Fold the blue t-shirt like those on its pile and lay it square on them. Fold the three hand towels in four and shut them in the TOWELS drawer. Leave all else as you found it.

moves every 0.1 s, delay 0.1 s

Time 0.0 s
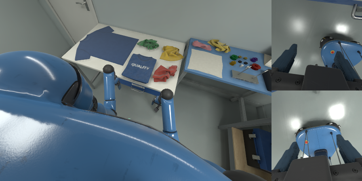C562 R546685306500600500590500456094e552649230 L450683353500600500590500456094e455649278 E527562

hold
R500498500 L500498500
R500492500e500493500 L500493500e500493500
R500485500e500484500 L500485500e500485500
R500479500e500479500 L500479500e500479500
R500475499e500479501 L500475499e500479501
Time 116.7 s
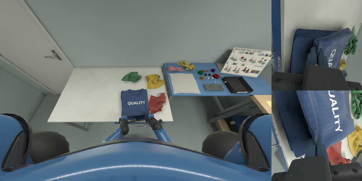C557 R523720320473568568499429571007e564646212 L471720316489570571499429570007e427648221 E500557

R500505491 L500505491500501499500
hold
R500500498 L500500498
hold
hold
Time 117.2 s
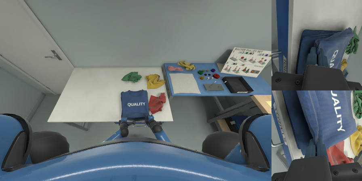C557 R523722316473568568499429571007e565646210 L471722313491570571499429570007e424647220 E500557

hold
hold
R500500500
hold
hold
R500500500500500500525 L500500500500500500525
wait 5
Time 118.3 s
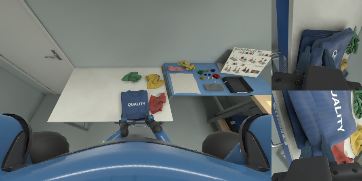C557 R523722317473568568500429571031e565646210 L471722313491570571499429570032e424647220 E500557

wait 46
R500499499 L500499499
R500497496499500499500 L500498497499500500500
R500495492 L500496494497500499500
R501492489498501499500 L500494491496501499500
R502490487497502499500 L500492489496502499500
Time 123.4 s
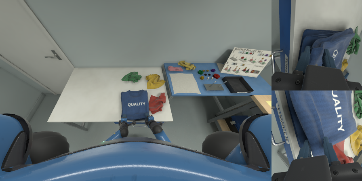C557 R523720314474569567499430572032e567645209 L471721311491572569499431572032e424647219 E500557

R502488488496503499500 L500489489495503498500
R503486491495505499500 L499486490494503499500
R504483494493508501500 L498484493492505501500
R504482496491511502500 L498483495491507503500
R504482496490512503500 L497482496491508504500
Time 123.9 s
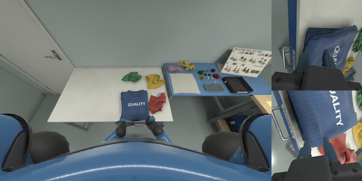C557 R525712309481576562507438578032e572643206 L470713306496580560504440580032e421645214 E500557

R505482497490512503500 L497482497491508504500
R505483498491511502500 L496482497492508503500
R504485498492509502500 L496483498493507503500
R503488498493508502500 L496486498494506503500
R502490499495507501500 L497489499495504502500
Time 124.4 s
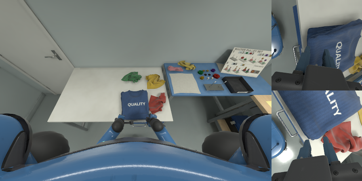C557 R528703307489585551526453584032e571643207 L468704304499588547520454586032e424644210 E500557

R501492500496505501500 L497491500496503501500
R501495500497503501500 L498493500497502501500
R501497500 L499496500498501501500
hold
hold
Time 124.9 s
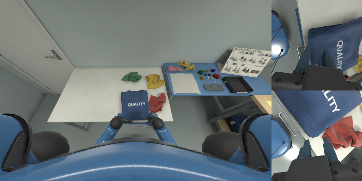C557 R528700307491588547532458585032e570644208 L467700304499591542524460588032e427645210 E500557

hold
hold
hold
L500501500
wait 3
R502499501499502500540 L499499501500502501512
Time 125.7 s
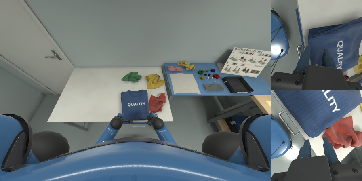C557 R528700307491588547532458585032e570644208 L467701304499591542524460588032e427645210 E500557

R504499501498504501540 L499498502499504501500
R505498502498505501540 L499498502499505501500
R505498503498505501540 L499498502499505502500
R506498503498506501540 L499498503499506502500
R507498503498507502527 L498498503499507502500
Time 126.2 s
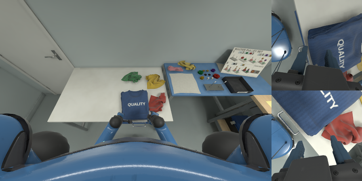C557 R531700308493589545539461583073e568645209 L467700305500591541532462587044e429645210 E500557

R508497503498507502500 L498497503499508502500
R509497503497508502500 L498496504499508502500
R510496504496510502500 L498496504498510503500
R511496505496511502500 L498496504498511504500
R512496506496512502500 L497496506498512504500
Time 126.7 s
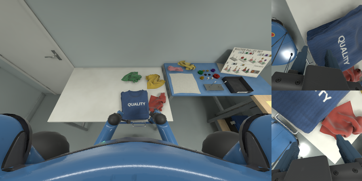C557 R535698310496591541554468578093e564646210 L466698307502593538548466581044e432646211 E500557

R513495506496513502500 L497495506497513504500
R514494506495514503500 L497495506497514505500
R515495506495514503500 L496495506497515505500
R516495507495515503500 L496494506497516505500
R516495506494516503500 L496494506497516505500
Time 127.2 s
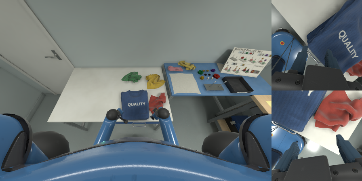C557 R543695313501594533574477564093e558648215 L464695310504595532571475566044e436648215 E500557

R515494507494516503500 L496494507497516505500
R515494507495515503500 L496495507497516505500
R515494506495515503500 L496494507498515505500
R515495506494515503500 L496494506498515505500
R514495506495514503500 L496495506497514505500
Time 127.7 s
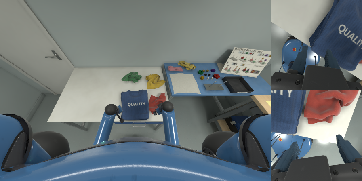C557 R551692317503597522591488541093e554650224 L461692313504596526589485543044e440650221 E500557

R513495506495513502500 L497495505497514504500
R512495505495512502500 L497495505498513504500
R511496505496511502500 L497496505498511504500
R510496504497510502500 L497496505498510503500
R509496503497509502500 L497496504498509503500
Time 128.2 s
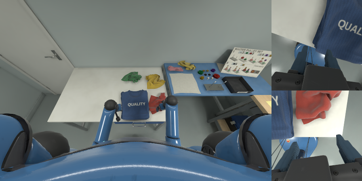C557 R558690320502599513598496519093e553652234 L460690316502598521598494520044e442651227 E500557

R507497503497508502500 L498497503498508503500
R506497503498507501500 L498497502499507502500
R506497503498506501500 L498498502499506502500
R505498502498505501500 L499498502499505502500
R504498502498504501500 L499498502499505501500
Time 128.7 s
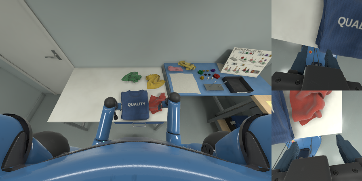C557 R562688322500600508600499505093e553652240 L458688318500598518600499506044e443652231 E500557

R504498502499504501500 L499498502499504501500
L499499501500502501500
hold
hold
hold
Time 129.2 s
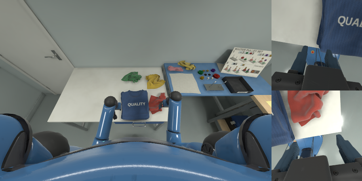C557 R563688322500600507600500501093e553652242 L458688319500598517600500501044e444652233 E500557

B502497497
B507489487
B515477473
B521465460
B526455450
